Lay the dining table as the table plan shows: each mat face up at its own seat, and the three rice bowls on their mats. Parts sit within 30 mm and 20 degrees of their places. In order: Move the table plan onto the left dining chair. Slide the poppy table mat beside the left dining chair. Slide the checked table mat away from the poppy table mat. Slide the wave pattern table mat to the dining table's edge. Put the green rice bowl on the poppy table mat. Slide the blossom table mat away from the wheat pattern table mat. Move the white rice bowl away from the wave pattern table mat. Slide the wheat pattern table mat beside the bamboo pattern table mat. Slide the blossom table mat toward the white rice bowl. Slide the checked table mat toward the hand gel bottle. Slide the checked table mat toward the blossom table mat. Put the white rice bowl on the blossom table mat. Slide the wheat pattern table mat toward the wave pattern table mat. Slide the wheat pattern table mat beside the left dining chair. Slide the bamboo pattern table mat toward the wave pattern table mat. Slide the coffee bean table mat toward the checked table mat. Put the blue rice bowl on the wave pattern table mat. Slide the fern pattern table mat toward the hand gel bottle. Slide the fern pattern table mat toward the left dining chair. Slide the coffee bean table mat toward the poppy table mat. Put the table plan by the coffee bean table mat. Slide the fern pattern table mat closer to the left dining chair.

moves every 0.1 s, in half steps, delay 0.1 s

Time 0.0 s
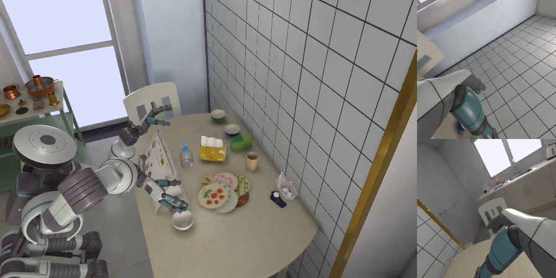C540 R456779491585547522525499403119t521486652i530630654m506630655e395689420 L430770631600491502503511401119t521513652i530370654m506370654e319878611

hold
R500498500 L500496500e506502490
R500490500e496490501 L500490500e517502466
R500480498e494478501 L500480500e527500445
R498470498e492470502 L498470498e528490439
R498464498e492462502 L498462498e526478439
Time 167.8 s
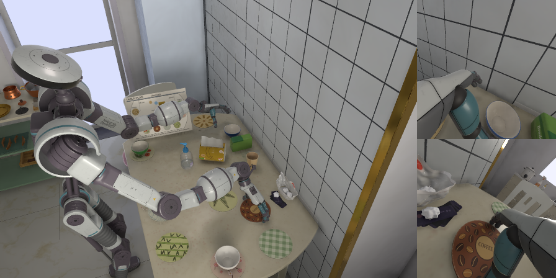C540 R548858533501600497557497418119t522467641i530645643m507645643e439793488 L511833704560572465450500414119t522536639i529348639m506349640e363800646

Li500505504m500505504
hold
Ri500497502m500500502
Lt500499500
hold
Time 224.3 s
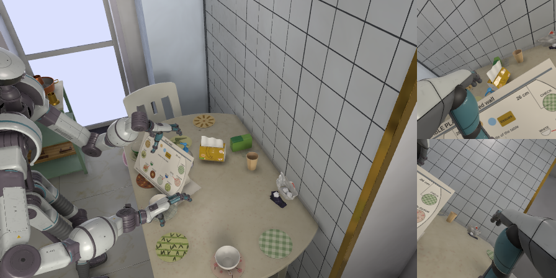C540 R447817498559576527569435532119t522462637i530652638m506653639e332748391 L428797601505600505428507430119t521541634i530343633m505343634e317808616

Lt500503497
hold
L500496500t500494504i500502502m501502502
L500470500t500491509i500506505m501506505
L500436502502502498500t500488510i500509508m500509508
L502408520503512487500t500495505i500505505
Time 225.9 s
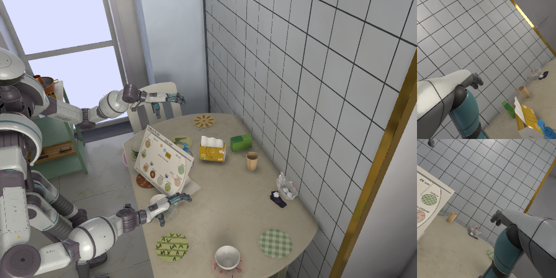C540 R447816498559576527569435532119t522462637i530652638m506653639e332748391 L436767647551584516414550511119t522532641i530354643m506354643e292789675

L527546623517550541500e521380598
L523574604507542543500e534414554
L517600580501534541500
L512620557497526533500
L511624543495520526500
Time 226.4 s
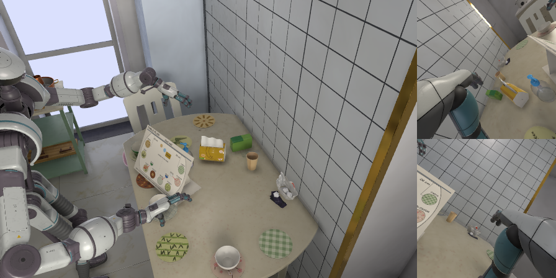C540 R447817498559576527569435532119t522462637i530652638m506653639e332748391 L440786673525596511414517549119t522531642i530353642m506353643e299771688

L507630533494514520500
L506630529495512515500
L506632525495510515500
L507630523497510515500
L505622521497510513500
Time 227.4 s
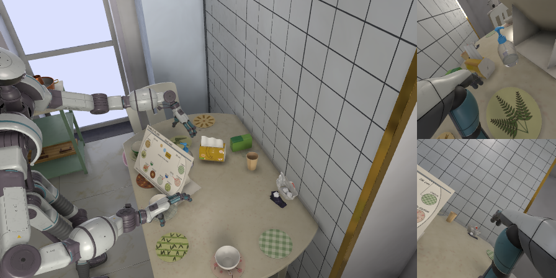C540 R447817498559576527569435532119t522462637i530652638m506653639e332748391 L443844685500600500424501565119t522531642i530353642m506353643e320774672

hold
L500498500
L498502500
L490514490
L477528478500500498500
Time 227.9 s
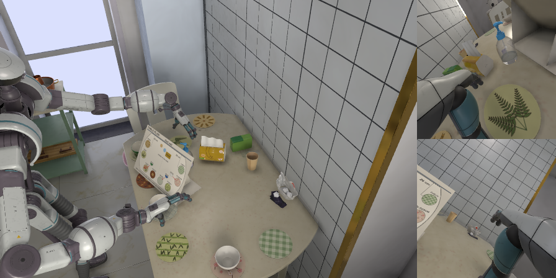C540 R447817498559576527569435532119t522462637i530652638m506653639e332748391 L442845685500600500424500565119t522531642i530353642m506353643e319775672

L466540468
L463542469501500496500
L470542474
L477544480
L491536488
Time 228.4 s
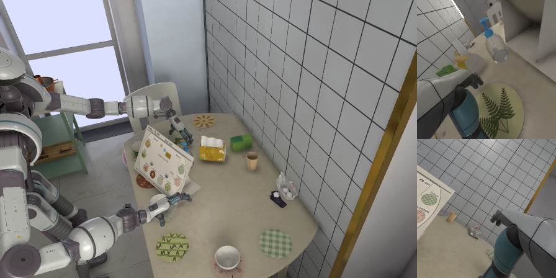C540 R447817498559576527569435532119t522462637i530652638m506653639e332748391 L435855678502600501424501565119t522531642i530353642m506353643e309784672

L497532495
L500520500
hold
hold
hold
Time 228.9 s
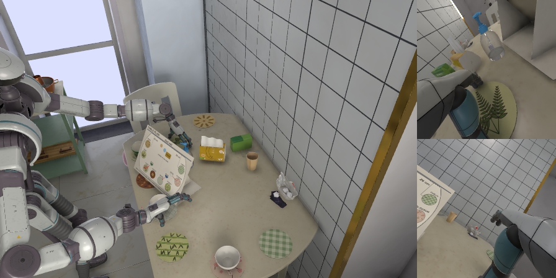C540 R446817498559576527569435532119t522462637i530652638m506653639e332748391 L434859676503600500424502565119t522531641i530352642m506352643e309785670

Lt500499500i500501501
L498510502t500497502i500502501
L497512505t500495503i500504502m500503501
L497512507
L498512509
L494512522
L488514539500498500500
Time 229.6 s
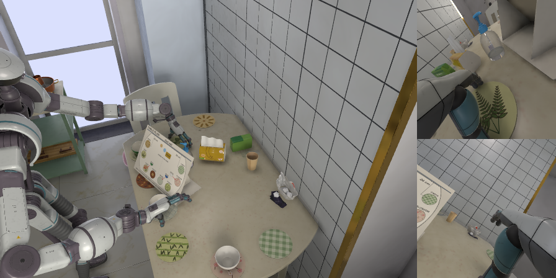C540 R446817498559576527569435532119t522462637i530652638m506653639e332748391 L434859677502600500424502565119t523530642i530353642m506352643e309784670

L481514563500490502500
L477514581500482502500
L472514598500474500500
L470512607500468500500
L463512604500464502500
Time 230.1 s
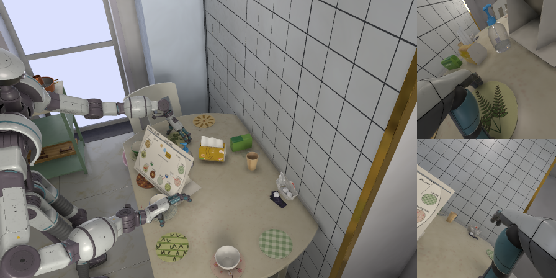C540 R447817498559576527569435532119t522462637i530652638m506653639e332748391 L430859694502600501415501553119t524529643i530352642m506352642e305783675

L459512593502462500500
L455512577502462500500
L456512561502462500500
L461514545500462500500
L463514537500462502500
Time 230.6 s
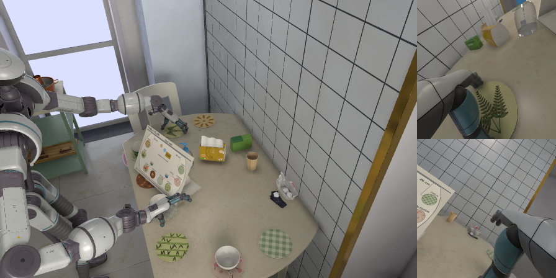C540 R447817498559576527569435532119t522462637i530652638m506653639e332748391 L420859713501600501403501523119t522528643i530352642m506352643e292784681

L469514527500466502500
L473514524502470500500t501498501i499504502
L476516520500474500500
L479516517500478500500
L484516512500484502500t502498501
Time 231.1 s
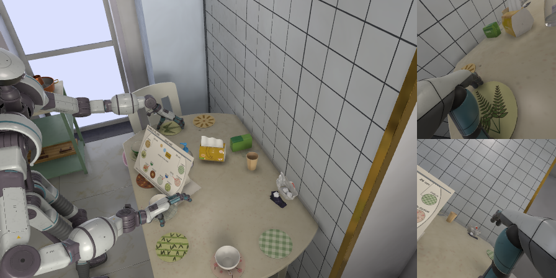C540 R447817498559576527569435532119t522462637i530652638m506653639e332748391 L414859718501600501400501497119t522528643i530353642m506352643e283786682

hold
hold
L495488503500498500500
L490458502500498498500t501500500i500502501m499501501
L481424496503494487500t499500500i500499500m500499500
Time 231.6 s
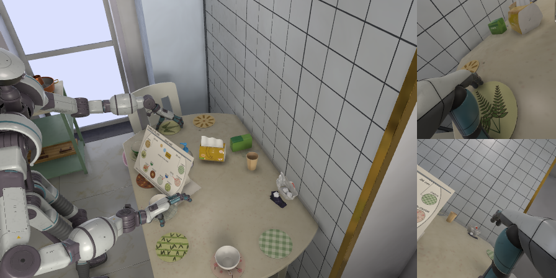C540 R447817498559576527569435532119t522462637i530652638m506653639e332748391 L413858719501600502400501493119t523527644i530355643m506353643e279786684

L466406485507490476500t498506497i500495496m500495496
L447408475507486468500t499509494i500493494m500494494
L439408472508484461500i500495496m500496497e362500508
L434410471509482457500m500498499e357486509
L434416469509482455500t500501499e363484501
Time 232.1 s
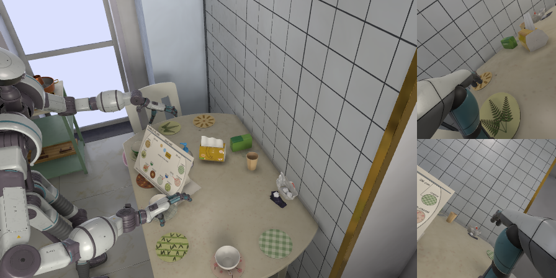C540 R447816498559576527569435532119t522462637i530652638m506653639e332748391 L403834715525596510405527483119t522537638i530348638m506347639e248784687

L439424466505486458500e383512470
L446432469504488462500e408546436
L454442477503488467500e432560423
L462456484504490472500
L476476491502494483500
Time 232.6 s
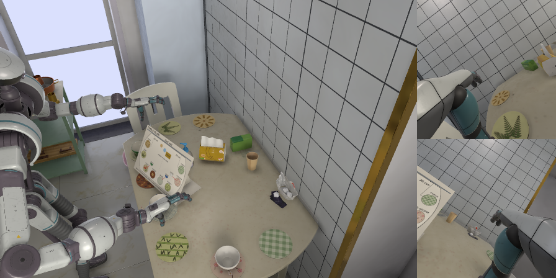C540 R447816498559576527569435532119t522462637i530652638m506653639e332748391 L390814708554582519422557474119t522537638i530347638m506347639e226793674

hold
hold
hold
hold
hold
